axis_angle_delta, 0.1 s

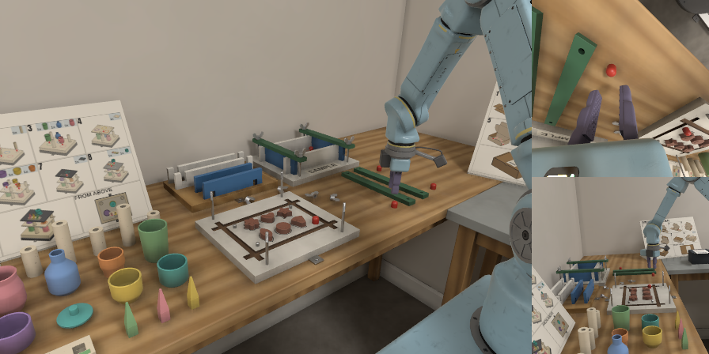R 472 -227 859, 1 0 -100, -73 69 0, 26. Camera -42 525 1251, 75 -53 -39, -58 -82 -1

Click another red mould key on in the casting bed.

position: 0.0 -0.7 -0.7; rotation: -0.34 0.12 -0.93 1.5
